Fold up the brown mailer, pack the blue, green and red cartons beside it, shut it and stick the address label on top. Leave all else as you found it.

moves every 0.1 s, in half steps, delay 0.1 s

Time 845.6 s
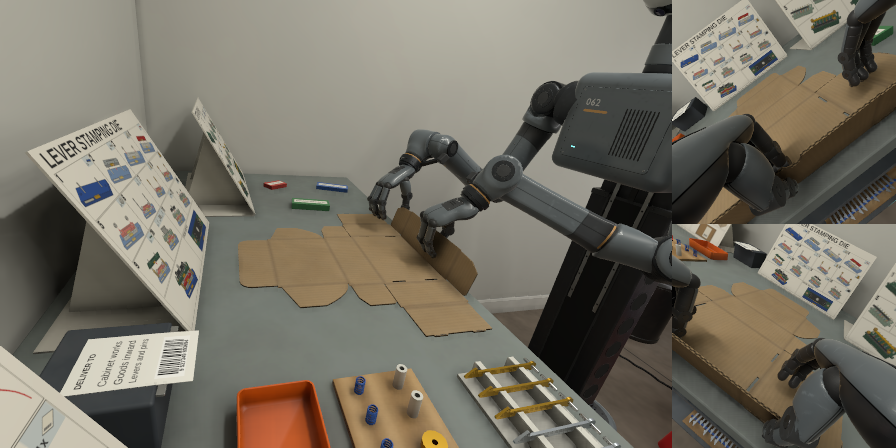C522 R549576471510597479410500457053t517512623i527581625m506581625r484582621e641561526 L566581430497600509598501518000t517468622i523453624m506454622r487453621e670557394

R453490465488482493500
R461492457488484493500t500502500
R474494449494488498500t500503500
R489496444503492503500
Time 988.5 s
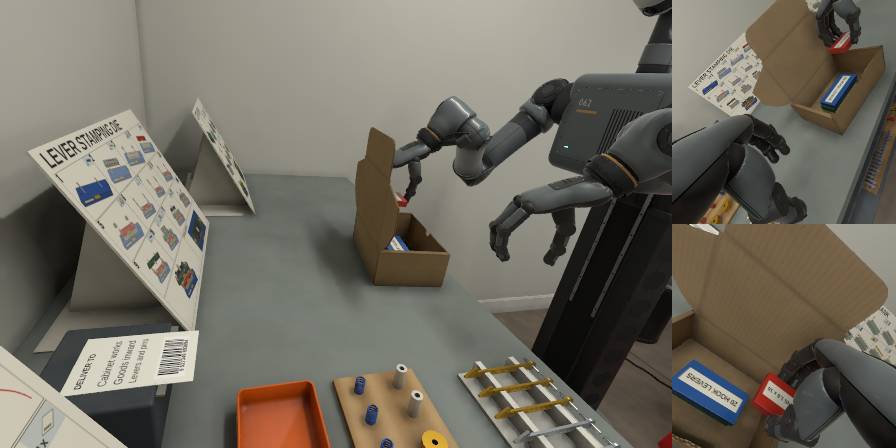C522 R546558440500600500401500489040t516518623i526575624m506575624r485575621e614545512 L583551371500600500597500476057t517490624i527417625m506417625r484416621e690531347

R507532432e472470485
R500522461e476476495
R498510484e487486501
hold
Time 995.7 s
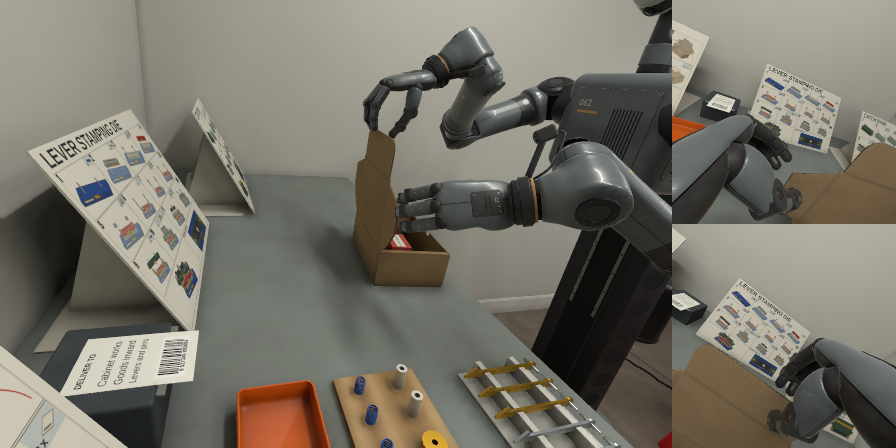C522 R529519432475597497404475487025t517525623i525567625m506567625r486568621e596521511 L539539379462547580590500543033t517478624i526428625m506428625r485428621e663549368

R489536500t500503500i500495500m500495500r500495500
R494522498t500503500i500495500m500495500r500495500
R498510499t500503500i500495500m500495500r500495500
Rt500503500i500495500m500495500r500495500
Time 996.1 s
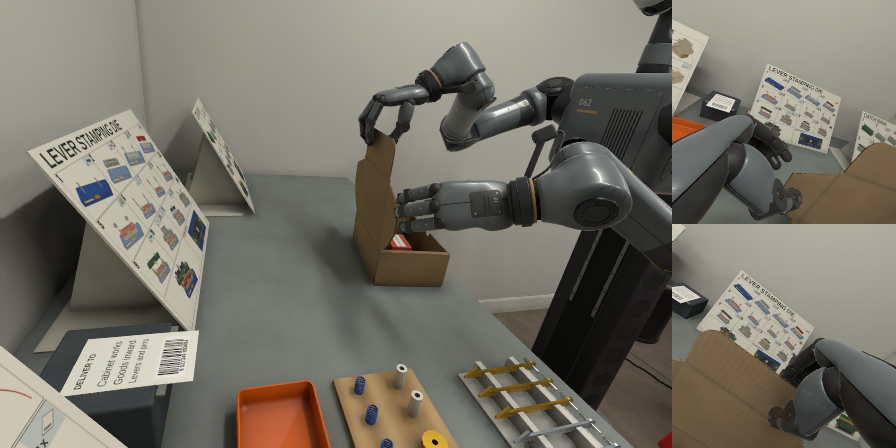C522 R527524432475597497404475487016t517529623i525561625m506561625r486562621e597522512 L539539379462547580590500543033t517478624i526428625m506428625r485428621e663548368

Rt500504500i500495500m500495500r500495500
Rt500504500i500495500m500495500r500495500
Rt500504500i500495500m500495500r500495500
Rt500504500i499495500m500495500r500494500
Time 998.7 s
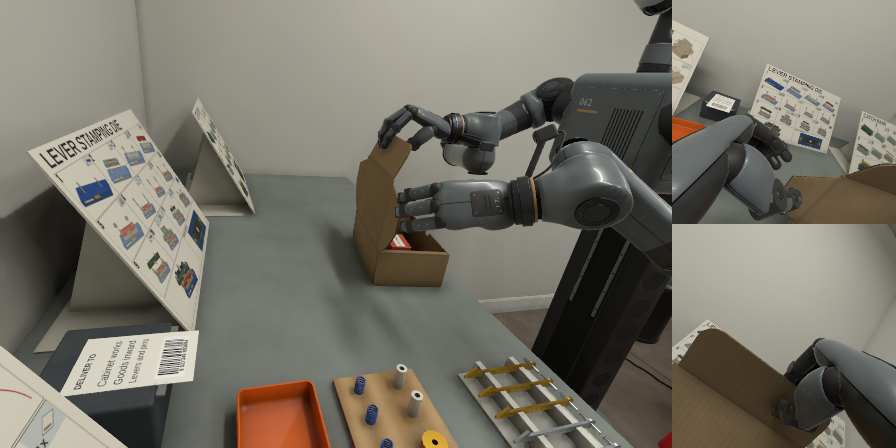C522 R534526433419558489442419492000t516536623i524552624m506551625r487552622e605535528 L539539379462547580590500543033t517478624i526428625m506428625r485428621e663549368

R525540503494500555500e512514509
R521550502494500555500e508510495
R513556501493500553500t503512496m500495497e503510480
R502560501494500549500e502508467
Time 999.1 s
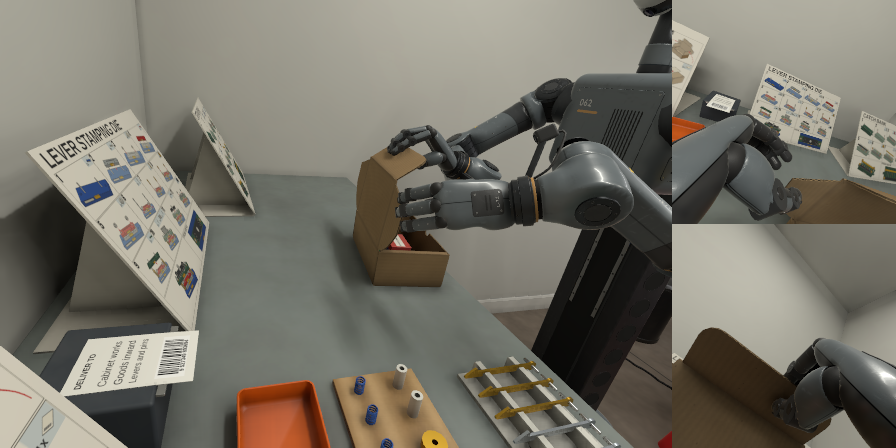C522 R540531434403521487480402497000t516537623i524552625m506552625r487553622e607537527 L540539379462547580590501543033t517478624i526428625m506428625r485428621e663549368

R496550499496500537500
R496532499498500523500
R496516499
R497510497 L501500498
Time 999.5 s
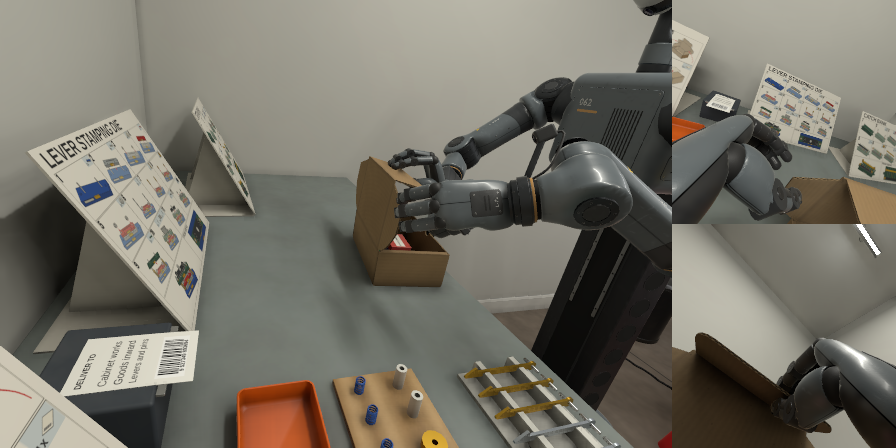C522 R540538434401496487504400500000t517537623i524552625m506552625r487551621e607538522 L539539379462547580590501543033t517478624i526428625m506428625r485428621e663548368

Rr500498499
L499502497501498498500
hold
L498502499500500500500
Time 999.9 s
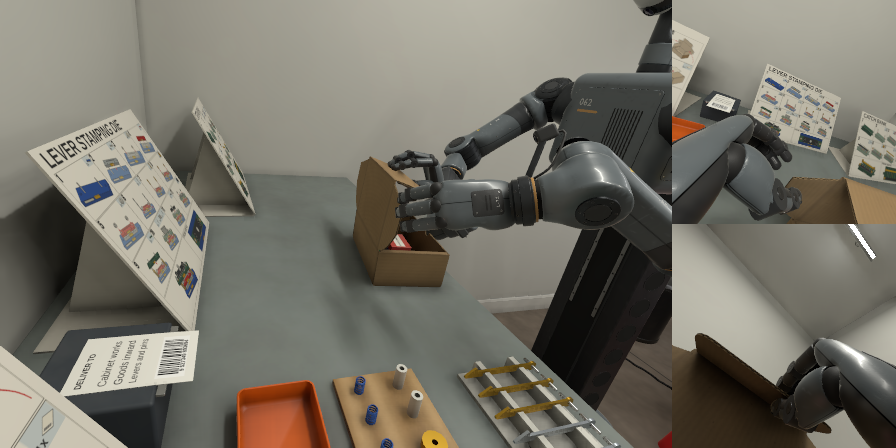C522 R540538434401496487504400500000t517537623i524552625m506552625r487552621e607538522 L539539379461547579590500544033t517478624i526428625m506428625r485428621e663548368

R494502498t501506498i500496499m500497499r500499500 L495504502
R491498496501500492500t500501500i500499500m500499500r500499500 L491508512
R486490497501500485500t500499500i500501500m500501500r500501500 L491508514
R484482498502500479500t500499500i500502500m500502500r500502500
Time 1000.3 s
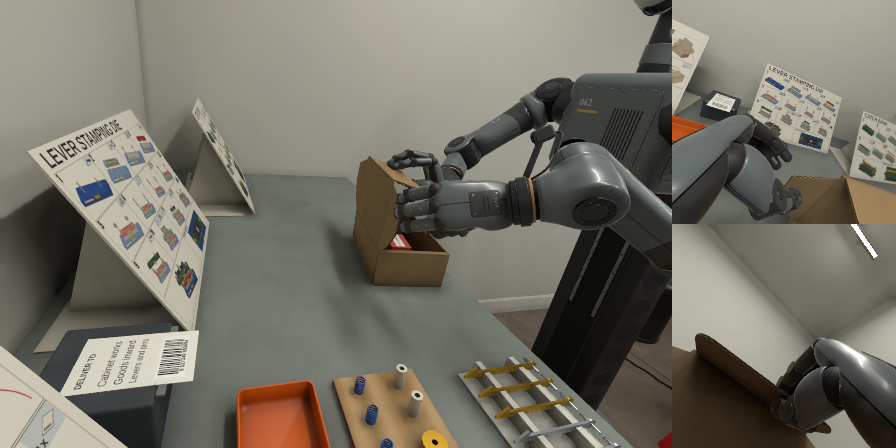C522 R539537433401499487501400500001t517535624i524553625m506553625r487552621e607538523 L538540380461547579590500544033t517478624i526428625m506428625r485428621e663549369

R485476501503500471500t500498499i500502499m500502499r500503500 L497500503
R489474500504502461500t500497500i500502500m500503500r500503500
R496472500505502453500t500491500i501511499m500513500r499514501
R504470501506500451500t500487501i501513499m500520501r498521500e502500518
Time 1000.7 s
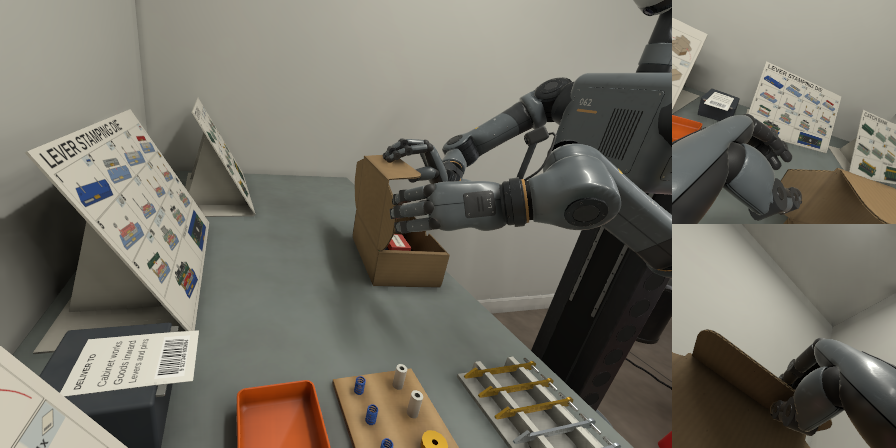C522 R537533433404523487477403497007t517533623i524556625m506557625r487556622e608538527 L538541381461547579590500544033t517478624i526428625m506428625r485428621e662549369

R518462503505498453500t500488500i502520498m500514499r499514499e499498513
R536450507505500455500t500494500i501511500m500506499e501502503
R541456522499496457500i500504501m500500499e509506514
R528476545488488459500i500498501r500499500e519508546
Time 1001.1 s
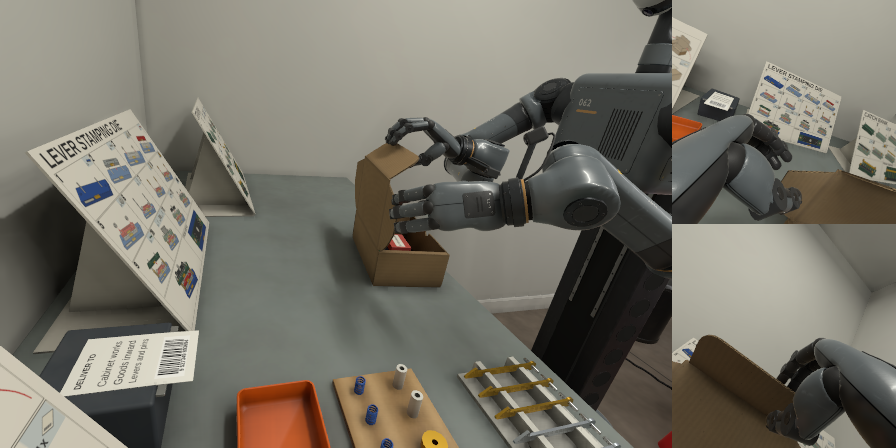C522 R542525434418556488445417494036t517521623i526575624m506573625r485573621e608538530 L538541381461547579590500544033t517478624i526428625m506428625r485428621e662549369

R506498569476482461500e532506579
R493514585468478462500e549504602 L499500502
R488520592463478462500e559496608
R486522591463478462500e562484605
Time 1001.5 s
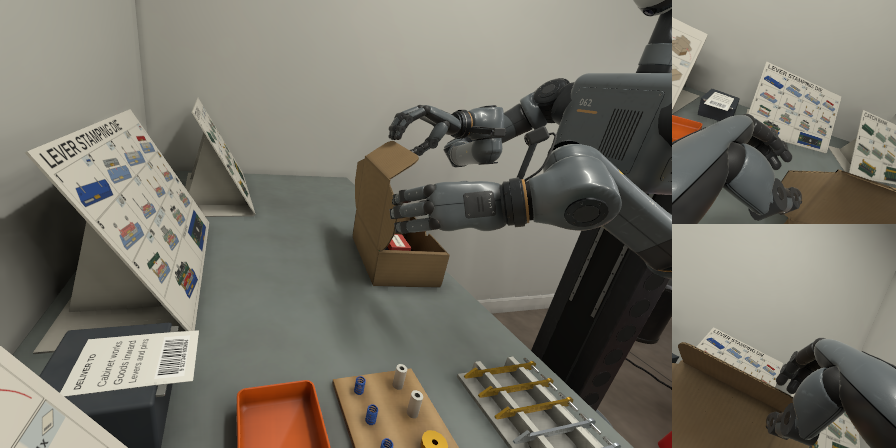C522 R544526448440573465423436497035t517521623i526572624m506572625r485572621e618539550 L538541381461547579590500544033t517478624i526428625m506428625r485428621e662549369

R485524589463476462500
R486524587463476462500
R477524572463484462500
R461526551460496463500 L500500500
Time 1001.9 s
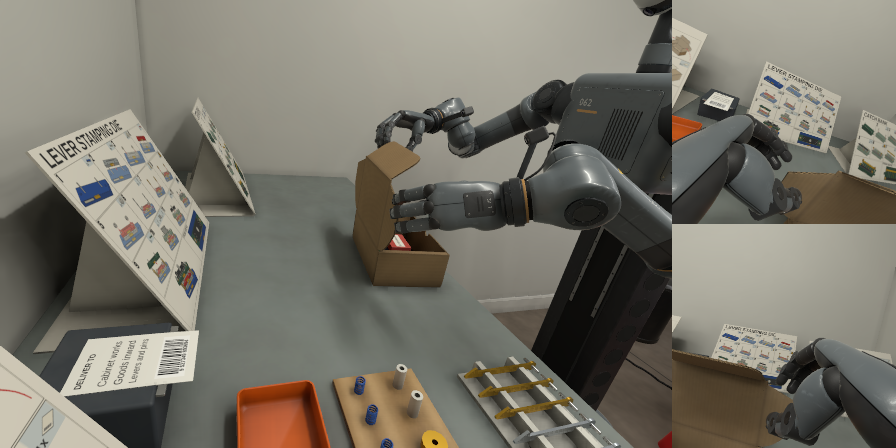C522 R542531466470572437409460498035t517521623i526572624m506572625r485572621e630531569 L538541381461547579590500544033t517478624i526428625m506428625r485428621e662549369

R446532529458506465500
R435536514458514465500
R438534504463516467500
R449530504470514473500e484520470
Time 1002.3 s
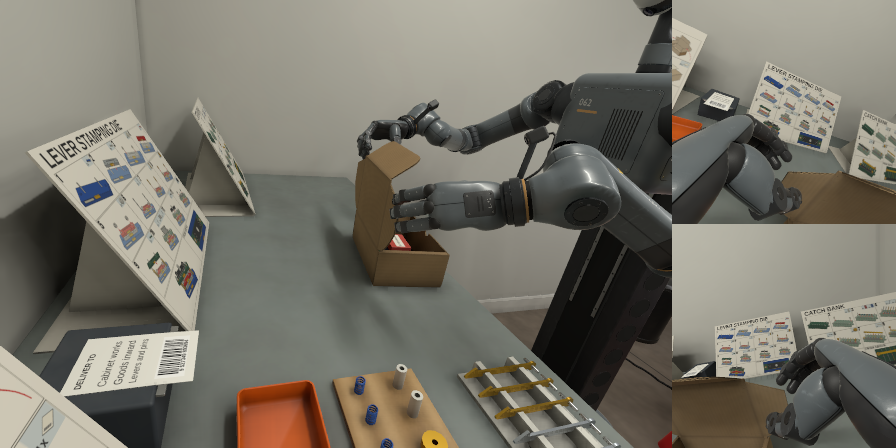C522 R531538471483556419401487511035t517521623i526572624m506572625r485572621e628534565 L538541381461547579590500544033t517478624i526428625m506428625r485428621e662549369

R466520504479512481500e490512481
R484510502490506492500e495508490
hold
R501498498500500500500
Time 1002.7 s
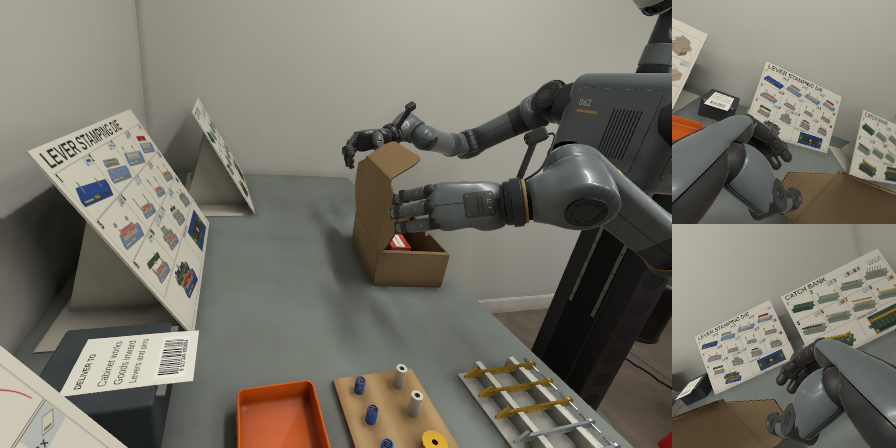C522 R524541471484547413402500518035t517521623i526572624m506572625r485572621e627536563 L538541381461547579590500544033t517478624i526428625m506428625r485428621e662549369

hold
R502500501
R500504496t500505500i500496500m500495500r500495500 L498502506t500494500i499506500m500505500r500505500
R497508486 L492506514
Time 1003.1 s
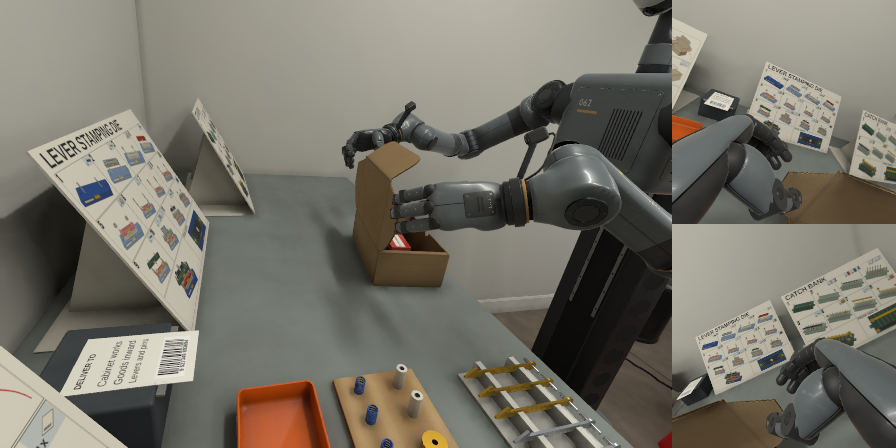C522 R525541471484547413402500518034t517521623i526572624m506572625r485572621e627536563 L538541381461547579590500544033t517478624i526429625m506428625r485428621e662549369

R495512474i500496500m500495500r500495500 L487514523i499506500m500505500r500505500
R492520465t500504500i500496500m500495500r500495500 L482520531t500496500i499506500m500505500r500505500
R493522463500502500500t500504500i500496500m500495500r500495500 L483520532t500496500i499506500m500505500r500505500
R494516472i500496500m500495500r500495500 L488514525t500496500i499507500m500505500r500505500
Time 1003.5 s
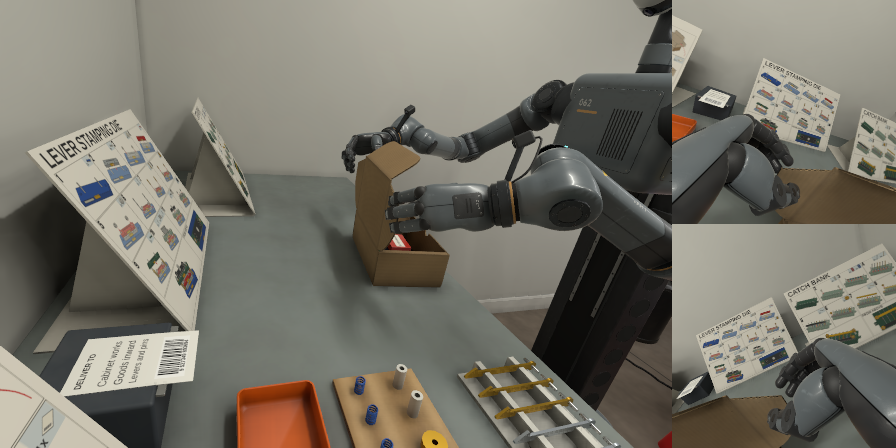C522 R523544465484547413402500518022t517527623i525567624m506565625r486565621e625540556 L535544386461547579590500544019t517471624i525437625m506435625r486435621e660550372

R498508482t500504500i500496500m500495500r500495500 L494508515t500495500i499507500m500505500r500499500
Rt500504500i500496500m500495500r500495500 L497504507t500495500i499507500m500505500r500498500
Rt500504500i500496500m500495500r500495500 Lt500495500i499507499m500505500r500498500
Rt500504500i500496500m500495500r500495500 L500500500500502500500t500495500m500505500
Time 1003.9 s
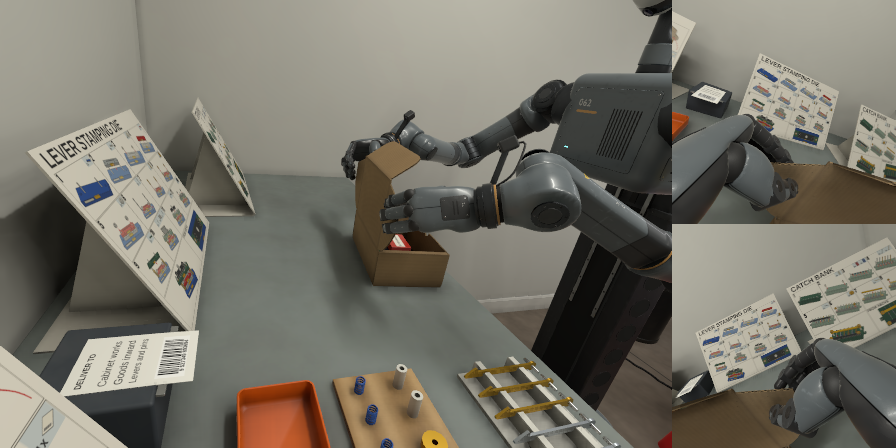C522 R523546462483547413402500518012t517532623i525562625m506559625r486559621e625542554 L533545389461547579590500544006t517466624i524445626m506441625r486436621e660551373

Rt500504500i500495500m500495500r500494500 Lt500495500i500502499m500505500
Rt500499500i500495500m500495500r500499500 Lt500499500m500506500
Ri500495500m500496500 Lt501496498i500504499m500501499r500501500
Ri500495500 Lt501491497i499507498m500501498
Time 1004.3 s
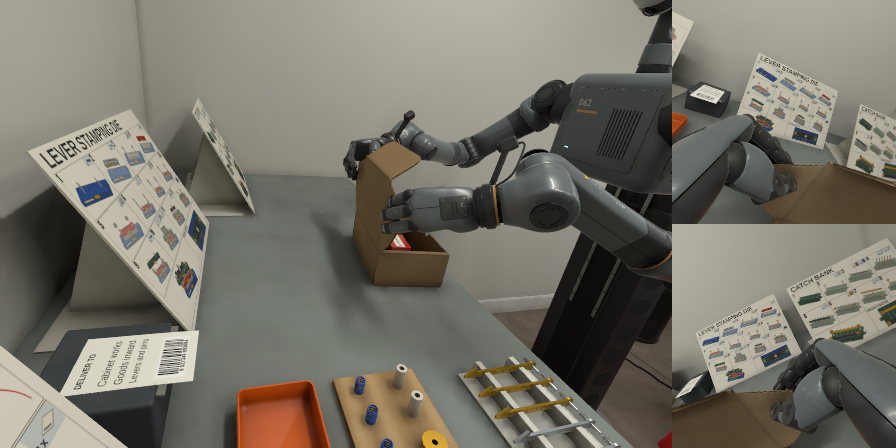C522 R523546462483547413402499518006t517532624i524556625m506553625r487556622e625542554 L533545389462547580590500543001t517464624i524447625m506445626r486436621e659550373

Rt500504499i500499499m500499499r500498499 Lt501487495i499508497m500502497r500502499
Rt501509498i500498499m500499499 Lt501488496m500503498
Rt501513497i500497498m500497498
Rt501513496r500498499
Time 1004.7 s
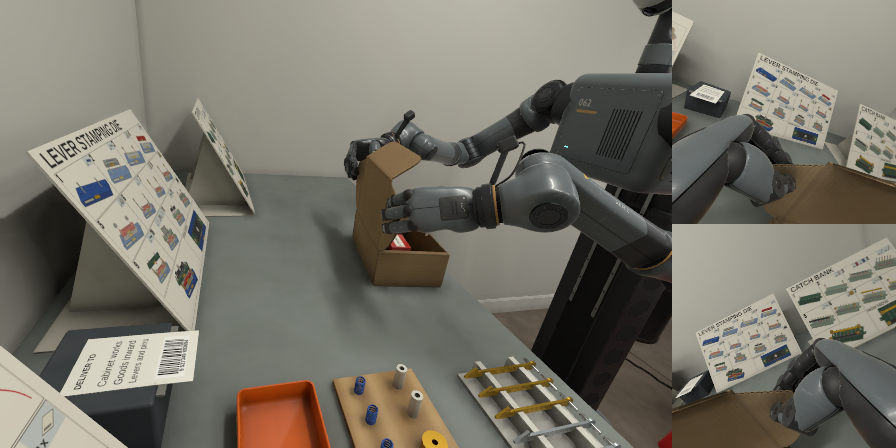C522 R523546462484547413402500518002t517534623i524553624m506552625r487556621e625542554 L533545389462547580590500543000t516462623i524448625m506445624r486437620e659550373

Ri500497499m500495498r500497499
Rt501511497
Rt501510497
hold
Le509484471
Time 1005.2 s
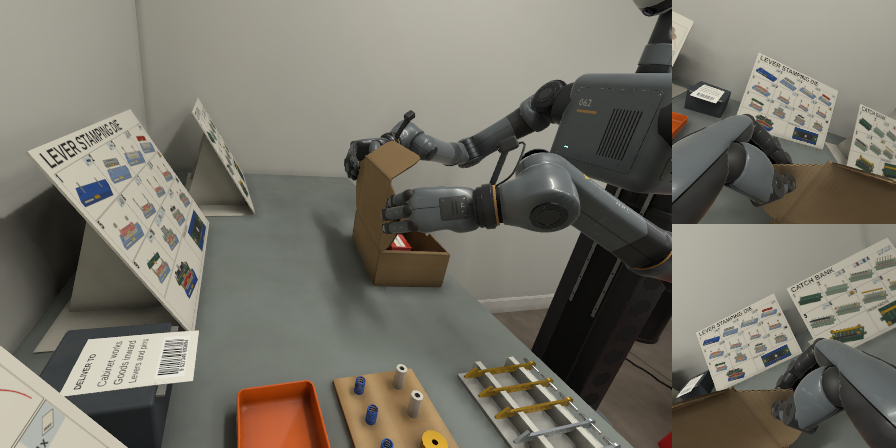C522 R523546462484547413402499518000t517535623i524551623m506552625r487556621e625542554 L533545389462547580590500543000t516462623i524448625m506445624r486438620e659550373

Rr500497499 L500498500e516466442
Le518454432
L500498500e514448435
Le511442438
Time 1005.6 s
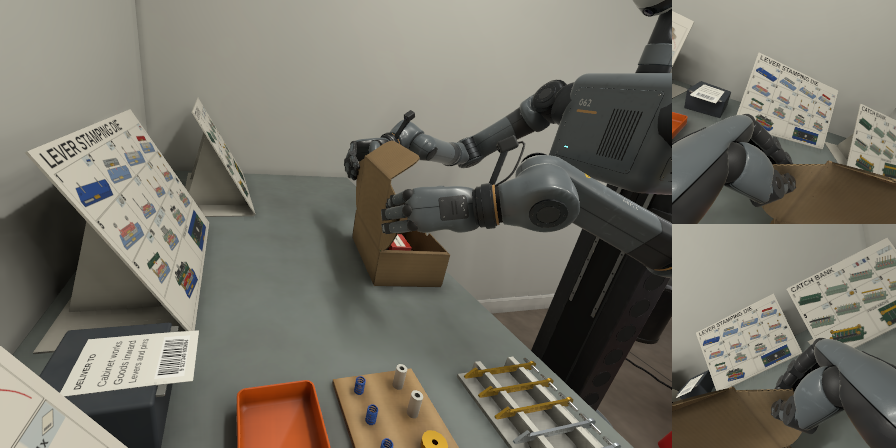C522 R523546462484547413402499518000t517535623i524551623m506552625r487555621e625542554 L533546389462547580590500543000t516462623i524448625m506445624r486438620e662542360

L501498503e507438443
Le504436450
Le499434457
L499498502e497436464
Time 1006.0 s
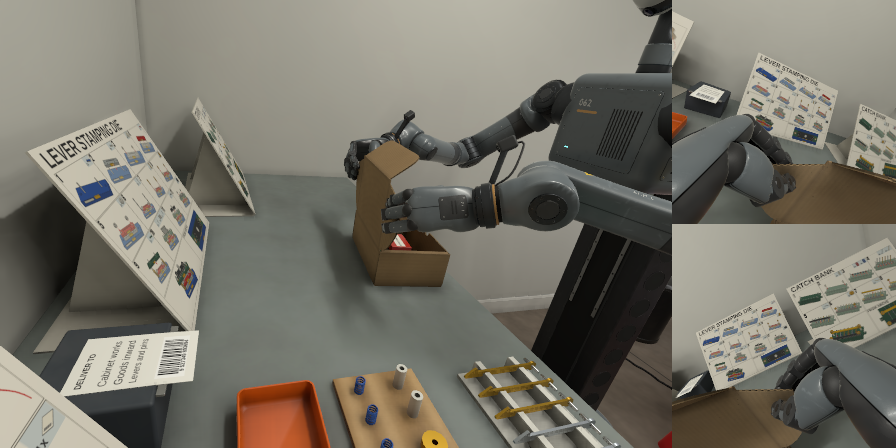C522 R523546462484547413402499518000t517535623i524551623m506552625r487555621e625541554 L533546389462547580590500543000t516462623i524448625m506445624r486438620e663528349

Le494438470
Le490440475
L501500503e490448481
R505500498500508500500 L505500504500490500500e507502498
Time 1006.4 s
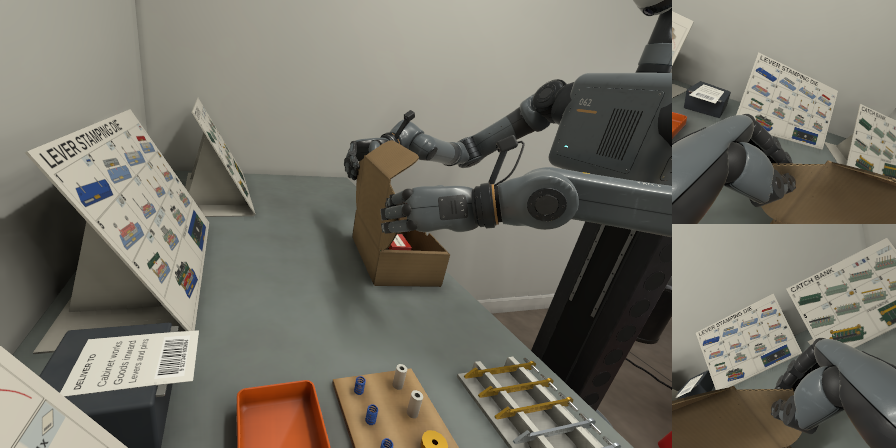C522 R523546462484547413402499518000t517535623i524551623m506552625r487555621e625541554 L533546389462547580590500543000t516462623i524448625m506445624r486438620e662516344

R511504498500522500500 L510502506500478500500e529566520
R523506496500536500500 L522504510500464500500e542618548
R531508492501548498500e555574418 L528504511500450500500e544640575
R535510488499556497500e556568404 L531506514502442501500t503491497i499509496
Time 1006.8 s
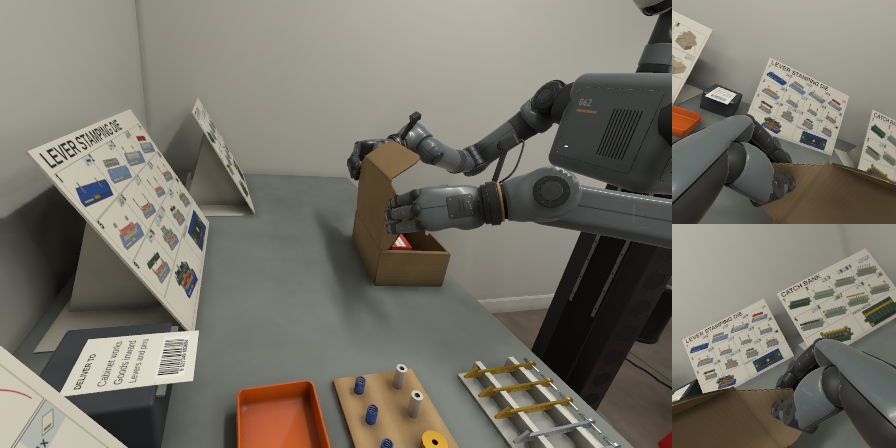C522 R525546462468547418407499536000t517536623i524551623m506552625r487556621e633553544 L536546390448548571581500559000t516461623i524447625m506444624r486438620e669535352

R537510482498558499500e553556396 L533506521501440503500
R540512475497554501500e544538403 L533506530501444503500
R541512466497548501500e521518429 L531508536501450503500
R538514461497544501500i500496498m500494497r500497499e497504452 L528512543503458503500
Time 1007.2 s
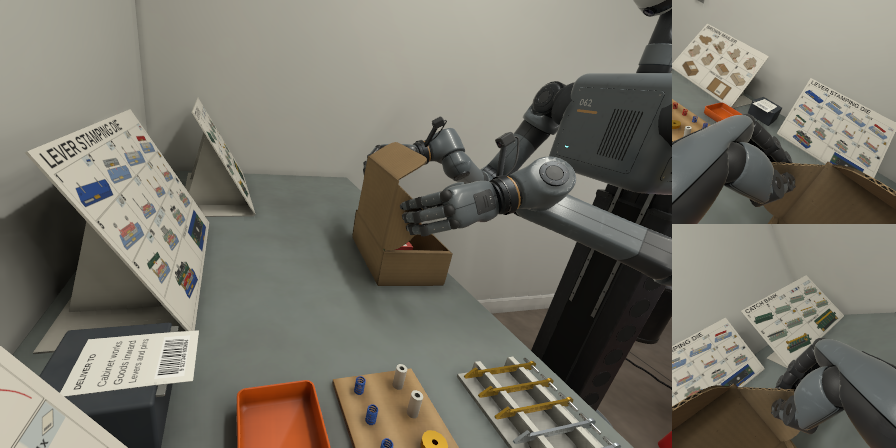C522 R533546459438546437428499570000t517537623i524552624m506552625r487554621e642561526 L543546394424547545551501586000t517460623i524447625m506444625r486437620e673555373

R535518460499540504500e485498460 L525516546502460505500
R533524463498532506500e485496471 L524520543500466506500
R534530472497524507500e488496487 L525528535500474506500e517526567
R532536482499514508500e499500502 L525536525501484509500e532520551
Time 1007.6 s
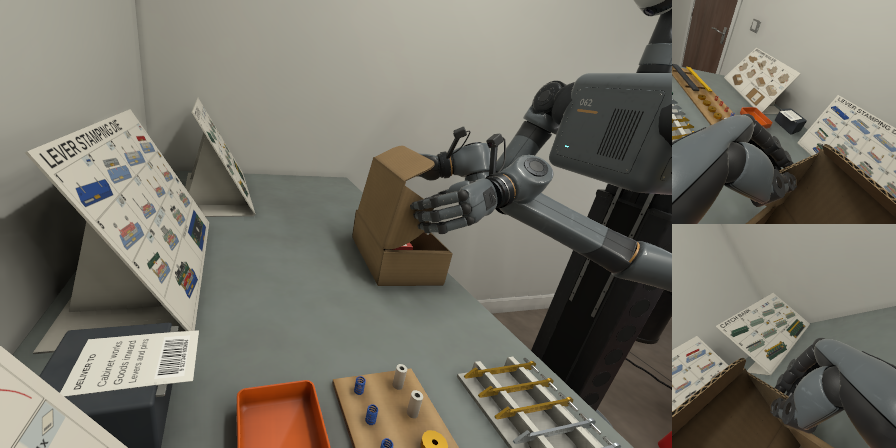C522 R540549453421542455450498586000t518537623i524554624m506552624r487552620e639561520 L548548402412542523526503596000t518462623i524446625m506446624r486438620e675562388

R531542492499506508500t499508498m500495498e514506514 L525542512499494508500
R526546499500498506500 L524546505498500506500
R518544503500496506500 L518546498500504506500t500490497i499512496m500501500
R509534504500496504500e525506514 L510536497
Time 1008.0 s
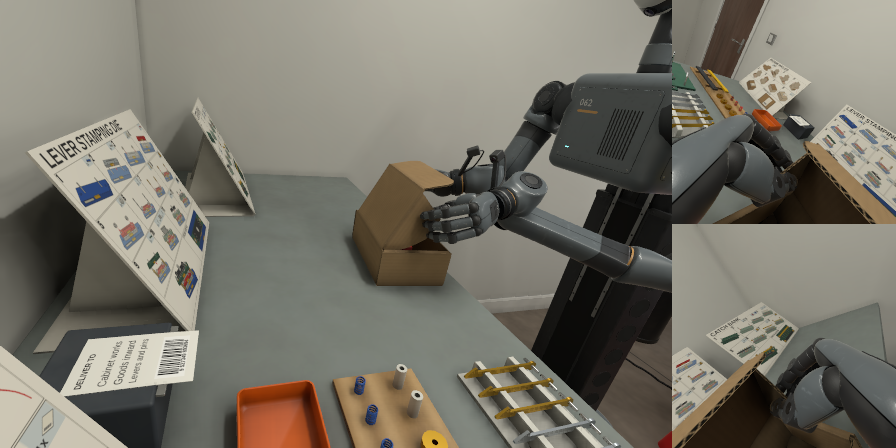C522 R547555453416536459454495589000t518537623i524555624m506552625r487552620e642562524 L555555404408536518521505598000t518462623i524445625m506446624r486438620e683563390

Re518504505
Ri499491497m500496498
L496508499499500497500
Ri499493498
Rt500507498
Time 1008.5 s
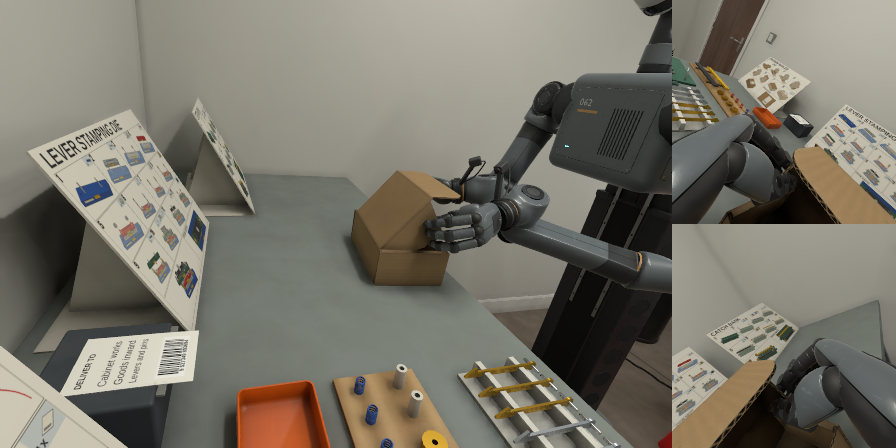C522 R548558454416534458454495588000t517537623i524555624m506551625r487552620e644562524 L556557404408534520523505597000t518462623i524445625m506446624r486438620e685563389

Rt500504499i500497499m500498499
Rt500499500i500500499m500501500 L496508499501496498500
Ri500501500r500501500 L496508499501492498500
Rt500498500i500501500m500502500r500502500 L498508499501490498500
R507498505501494498500t500498500i500502500m500502500r500503500 L498508499501488496500t500489496m500499500
